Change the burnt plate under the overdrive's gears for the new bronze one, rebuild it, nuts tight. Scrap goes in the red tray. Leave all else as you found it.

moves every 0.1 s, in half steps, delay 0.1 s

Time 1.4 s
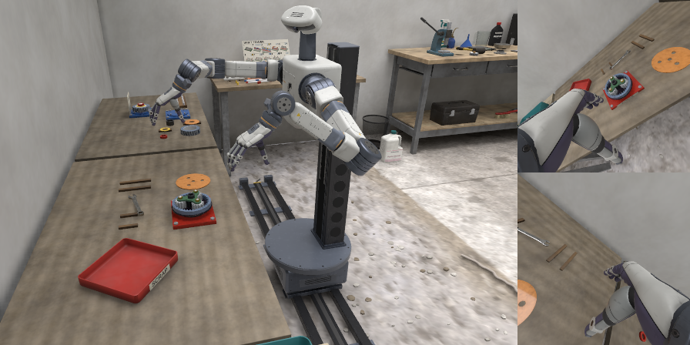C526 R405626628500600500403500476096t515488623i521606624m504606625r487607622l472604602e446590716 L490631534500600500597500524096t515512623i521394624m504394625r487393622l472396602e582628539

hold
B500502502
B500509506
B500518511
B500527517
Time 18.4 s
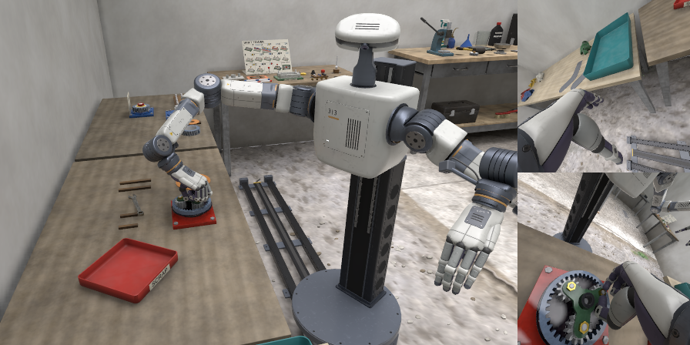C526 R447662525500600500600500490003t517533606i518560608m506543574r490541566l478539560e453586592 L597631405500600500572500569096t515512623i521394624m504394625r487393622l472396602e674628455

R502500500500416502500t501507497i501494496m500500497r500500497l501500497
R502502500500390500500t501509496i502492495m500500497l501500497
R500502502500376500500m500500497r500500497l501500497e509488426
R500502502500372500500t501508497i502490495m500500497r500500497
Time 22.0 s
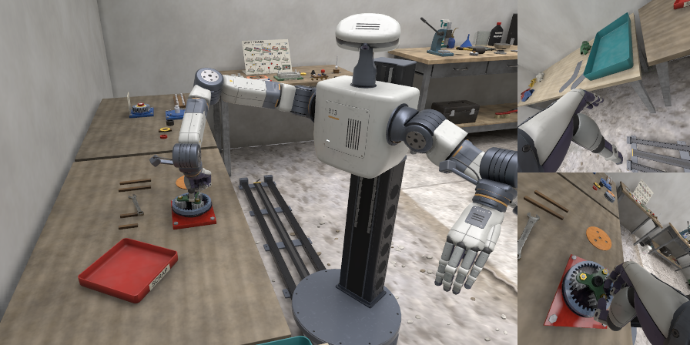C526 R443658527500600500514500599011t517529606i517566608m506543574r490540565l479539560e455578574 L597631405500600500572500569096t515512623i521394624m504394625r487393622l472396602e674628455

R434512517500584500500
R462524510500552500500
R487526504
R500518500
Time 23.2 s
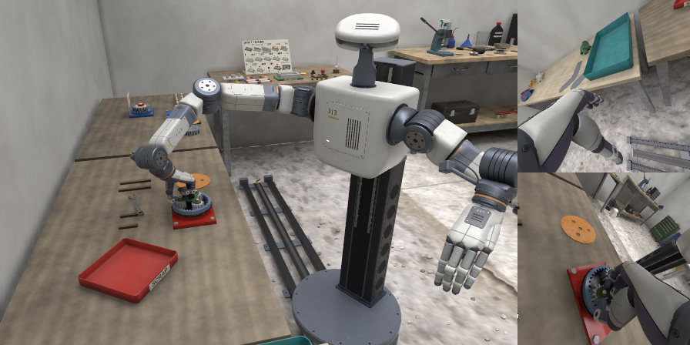C526 R432662530500600500559500581011t517529606i517566608m506543574r490540566l479539560e454586574 L597631405500600500572500569096t515512623i521394624m504394625r487393622l472396602e674628455

R502500502i501495500
Ri501495500
Ri500495500
R500500500500496500500t501501500i500500499
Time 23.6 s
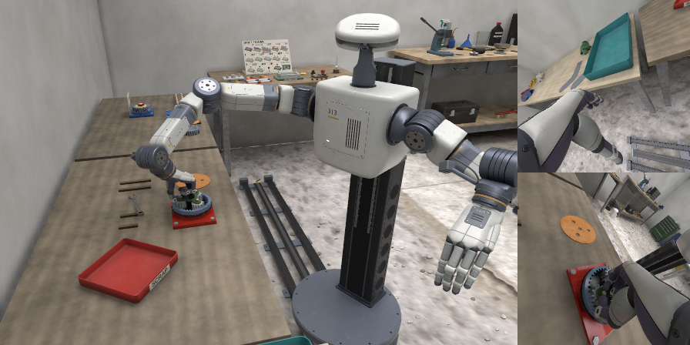C526 R433662530500600500559500581003t517534606i518560608m507543574r490540566l479539560e454586575 L597631405500600500572500569096t515512623i521394624m504394625r487393622l472396602e674628455

R500500500500476500500t500499500i500498499
R500500500500450500500t501503498i501494497m500500498r500500498l500500498e503482494
R500500502500416500500t501507496i502490495m500500497r500500497l501500497
R500498502500390500500t501508496i502490495m500500497
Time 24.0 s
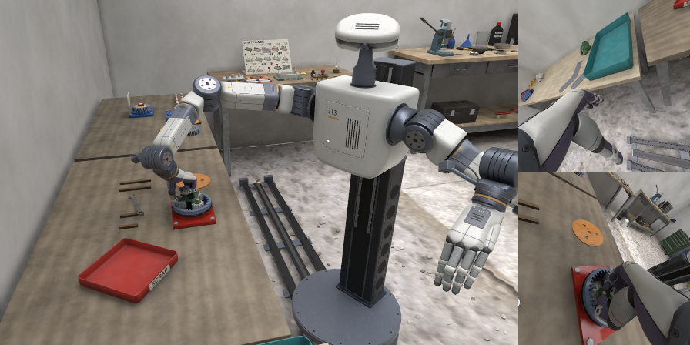C526 R433662531500600500539500592002t518534606i518559608m507543573r490540565l479539559e454585574 L597631405500600500572500569096t515512623i521394624m504394625r487393622l472396602e674628455

R498500502500376500500t500509496i502489495m500500497r500500497l501501497
R498500502500372500500m500500497r500500497e501464541
R498500502500374500500m500500497l500500498e497482562
R500500502500378500500t502509495m500500497r500500497l500500498e493510586
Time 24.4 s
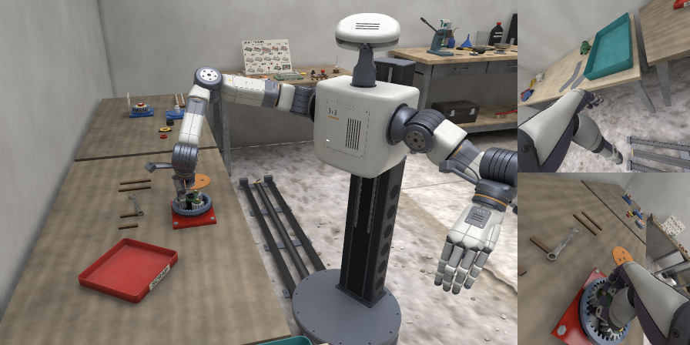C526 R433662531500600499457501590002t516534606i518558608m507543569r490540561l479540555e454578579 L597631405500600500572500569096t515512623i521394624m504394625r487393622l472396602e674628456

R500500500500398500500e495520586
R500500500500424500500m500500497r500501497l500501498e498526573
R500500498500456502500
hold
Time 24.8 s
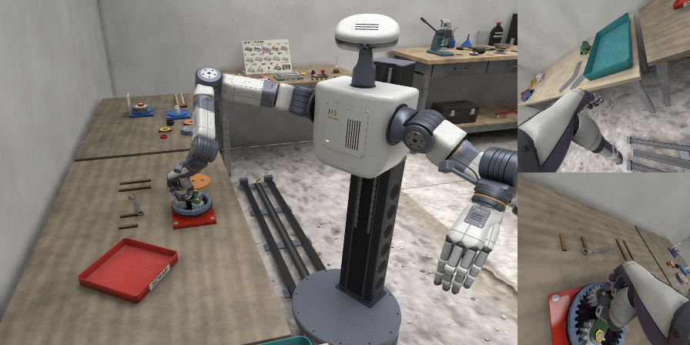C526 R432662532500600500412500547001t517534606i518558608m507543566r491541558l479541553e454581595 L597631405500600500572500569096t515512623i521394624m504394625r487393622l472396602e674628455

Ri502491495m500501498r499501499l500501498
hold
hold
R500500500500500500500t502508496m500501499r500501499
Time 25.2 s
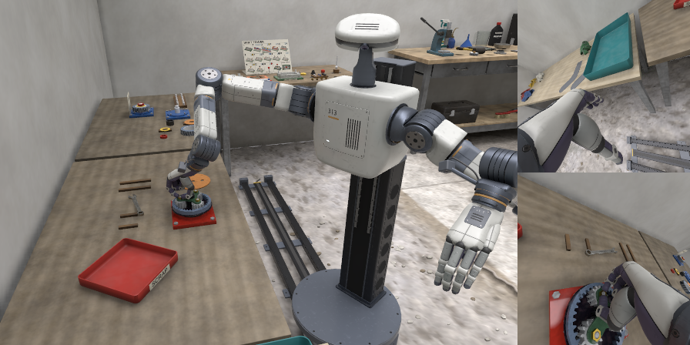C526 R432662532500600499410500543002t517534606i519558608m507544563r490542557l478542551e454582597 L597631405500600500572500569096t515512623i521394624m504394625r487393622l472396602e674628455

hold
hold
R500500498
R500500500500500500500
hold
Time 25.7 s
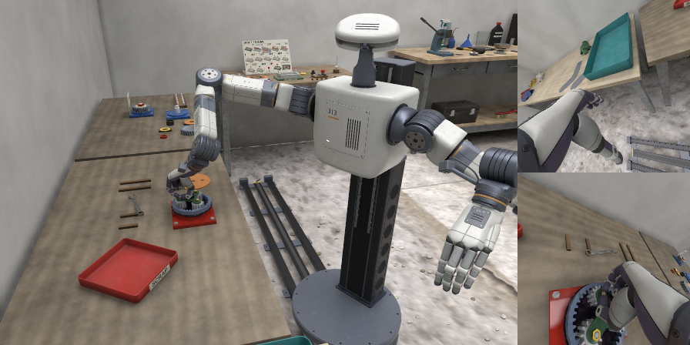C526 R432662532499600500410500543002t517534606i519558608m507545563r490543556l478542551e454582597 L597631405500600500572500569096t515512623i521394624m504394625r487393622l472396602e674628455

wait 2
Rt502506497i501494496
Rt500502499i500498499
Rt500499500i500501500
Rt500496500i500504500
Rt500494501i500507500m500500501
Rt500494501i499507499m500499505r500497503l500499501
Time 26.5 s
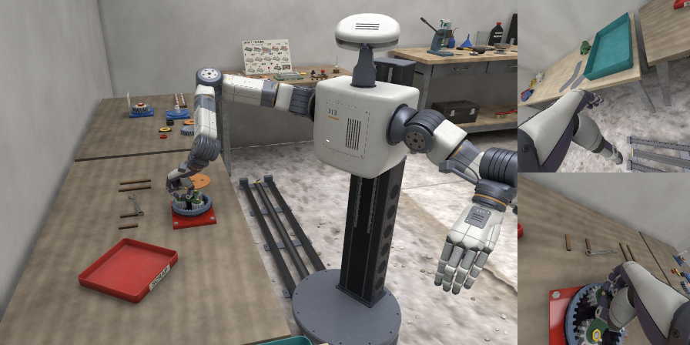C526 R432662532500600499410500543006t517532606i519560608m507545563r490543556l478542551e454582598 L597631405500600500572500569096t515512623i521394624m504394625r487393622l472396602e674628455

Rt501497500m500499506r500498506l501498505
Rt501500500i499501500m500500506r500499505l500498504
Rm500500506r500500503
Rm500499505r500500502l501498503
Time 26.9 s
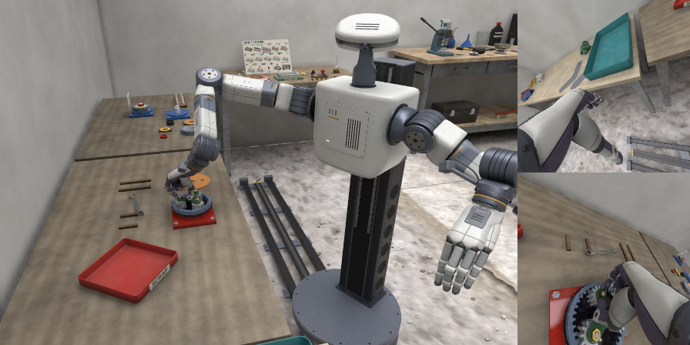C526 R432662532500600499410500543012t517528606i518566608m507544569r490541561l478540555e454582598 L597631405500600500572500569096t515512623i521394624m504394625r487393622l472396602e674628455

R500496500r500500502l501499503
R500486500500504500500r500500502
R507476505500516498500m500500501r500500502
R528476525500552498500r500500502l500500501
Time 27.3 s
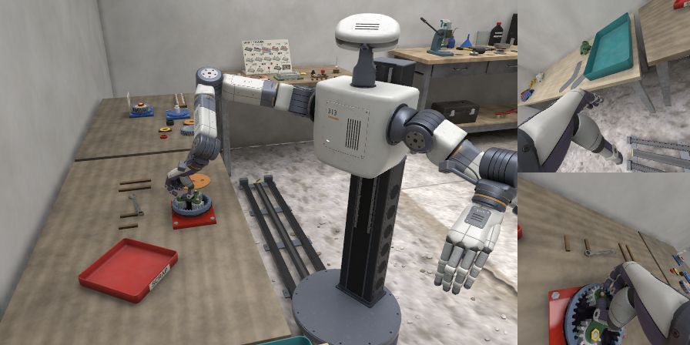C526 R432660532500600499410500544011t518529607i518566608m507543573r490540564l479538558e454581598 L597631405500600500572500569096t515512623i521394624m504394625r487393622l472396602e674628455

R549484543500586500500r500500502l500500501
R556500550500596500500
R549512545502584500500l500501501e498510489
R529524529502552498500
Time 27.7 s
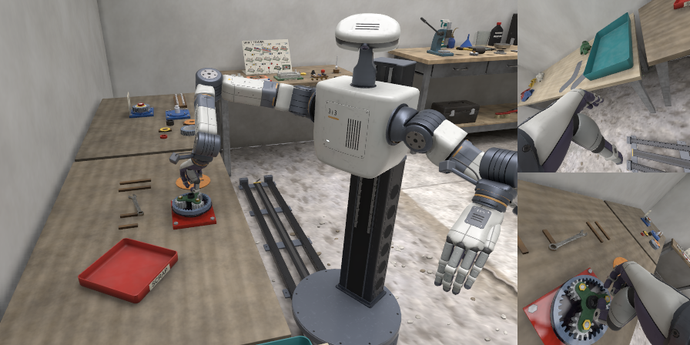C526 R441658540500600499445501584011t518529607i518566608m507543574r490540566l479538559e453582596 L597631404500600500572500569096t515512623i521394624m504394625r487393622l472396602e674628455

R510526510
R502520502500506498500
hold
R500502500500500500500
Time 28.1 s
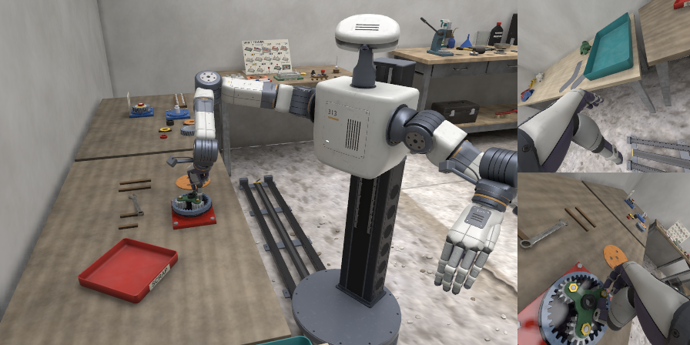C526 R444662542500600500460500591011t518529607i518566608m507543574r490540566l478539559e453584594 L597631404500600500572500569096t515512623i521394624m504394625r487393622l472396602e674628455

hold
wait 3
R502498500t500505500i500495500
hold
Ri501495500
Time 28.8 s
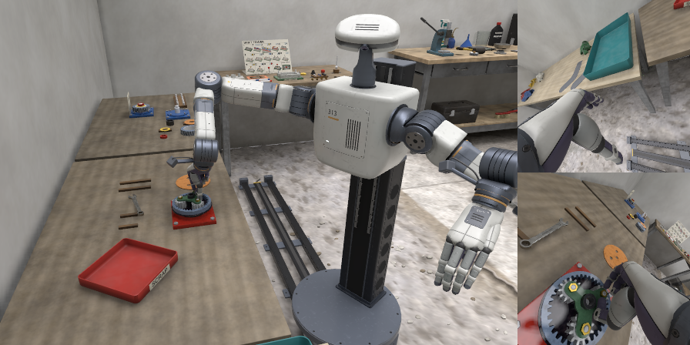C526 R444662542500600500459500591007t518531607i518563608m507543574r490540566l478539559e453584594 L597631405500600500572500569096t515512623i521394624m504394625r487393622l472396602e674628455

Ri501495500
Rt500501500i501495500
R500500500500496500500t500502500i500500499
R500500500500476500500t500499499i500498498
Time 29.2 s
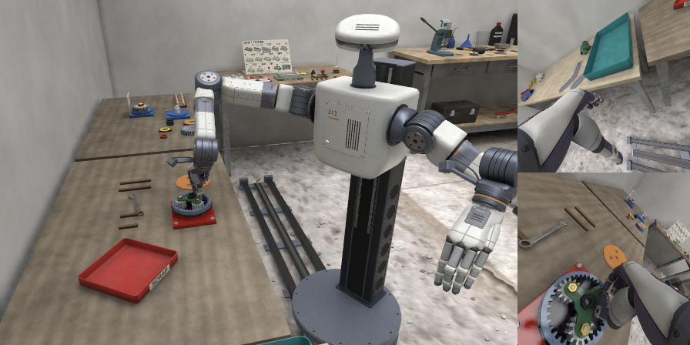C526 R444662542500600500459500591002t518534607i519559609m507543574r490540566l478539559e453584594 L597631405500600500572500569096t515512623i521394624m504394625r487393622l472396602e674628455

R500502500500450500500t501503497i501494496m500500498r500500498l501500498
R498500502500416500500t501507495i502490495m500500497r500500497
R498500502500390500500m500500497l501500497
R498500500500376500500t501508496m500500497r500500497e519512605
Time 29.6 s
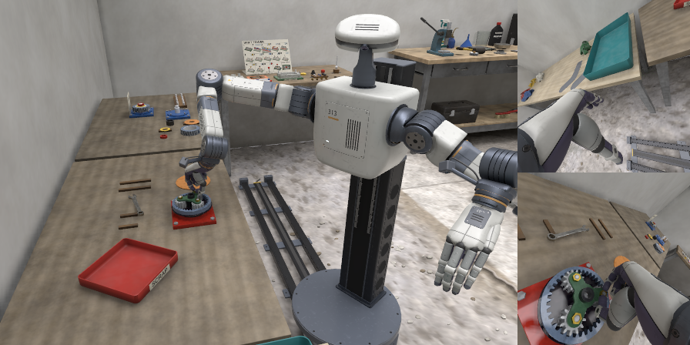C526 R444662542500600500426500567002t518534606i519558607m507544572r490540564l479539558e454583599 L597631405500600500572500569096t515512623i521394624m504394625r487393622l472396602e674628455

R500500500500374500500m500500497r500500497l500500498e529536625
R498500500500372500500m500500497r500500497l500500498
R498500500500376500500i501491495m500500497r500500497l500501498
R500500500498396502500
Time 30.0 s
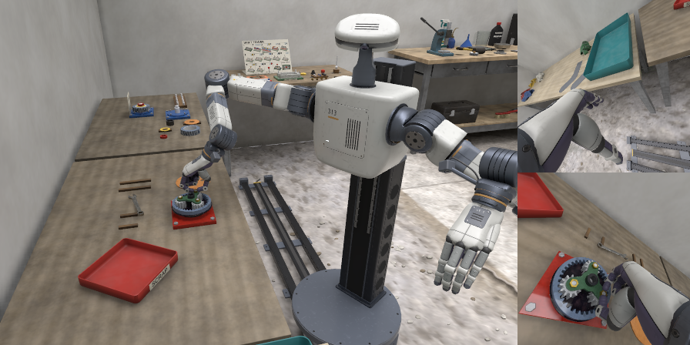C526 R443662542501600500401501487002t517534606i519558607m507544568r490540560l479539555e459588622 L597631405500600500572500569096t515512623i521394624m504394625r487393622l472396602e674628455

R500500500498424502500m500500497r500501497l500501498
R500500500498458500500
Rm500500497l500501498
Rm500501498r499501499
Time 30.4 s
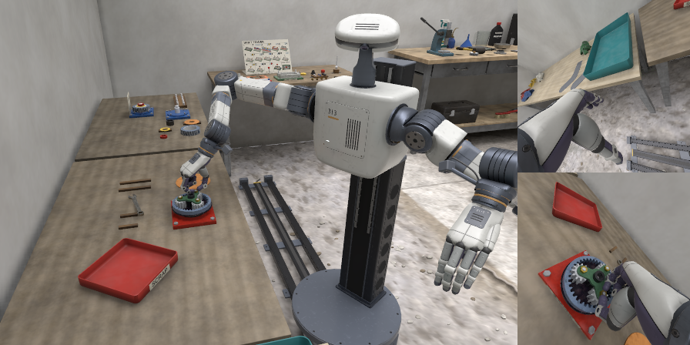C526 R443662542500600500417500444002t518534606i518558608m507544565r490541557l479541553e467592637 L597631405500600500572500569096t515512623i521394624m504394625r487393622l472396602e674628455

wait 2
Rt501504498i501495498
Rt500499500i500499500m500499500r501500500
Rt500497501i500502500
Rt500495501i499504500
Rt500495500i499507500m500500503r500499502l500499501
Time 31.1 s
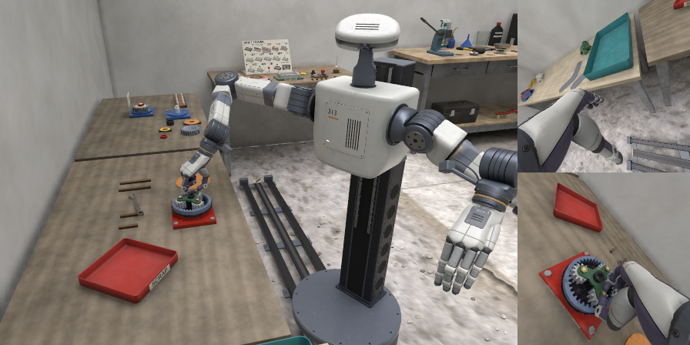C526 R443662542500600500417500444003t518533606i518559608m507544563r491542557l478541552e467593637 L597631404500600500572500569096t515512623i521394624m504394625r487393622l472396602e674628455

Rt500497500m500500506r499500504l500499504
Rm500501507r499499503l500499503
Rm499500506r500499506l501498503
Rm499500505l501498503
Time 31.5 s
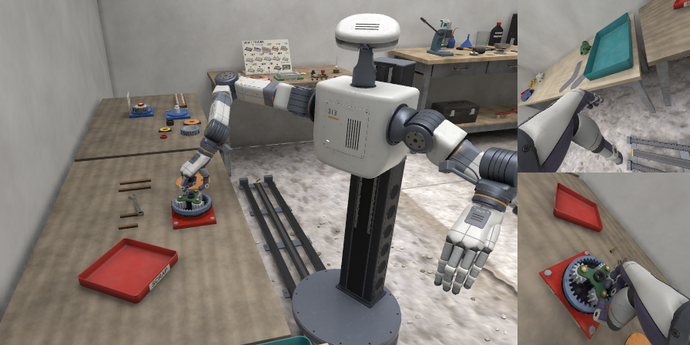C526 R443662542500600500417500444011t517528606i517566608m507544569r490541560l478540555e467593637 L597631405500600500572500569096t515512623i521394624m504394625r487393622l472396602e674628455

Rr500500504
R500496500m500500502l500500502
R500488500r500500501
R500474500r500500501l500500501
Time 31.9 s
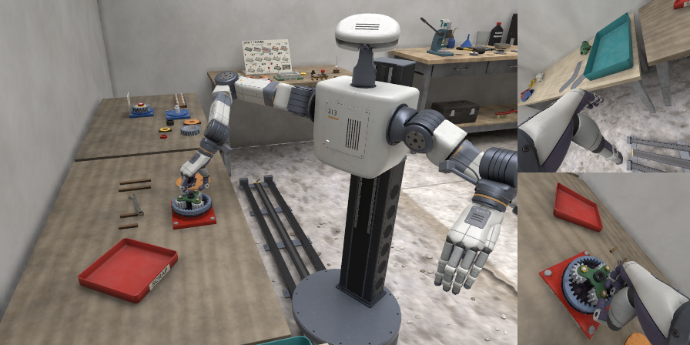C526 R443662542500600500417500444011t518528606i517566608m506543573r490540565l479538558e467593637 L597631405500600500572500569096t515512623i521394624m504394625r487393622l472396602e674628455

R500462500l500500501
R500458500
R500466500
R500480500
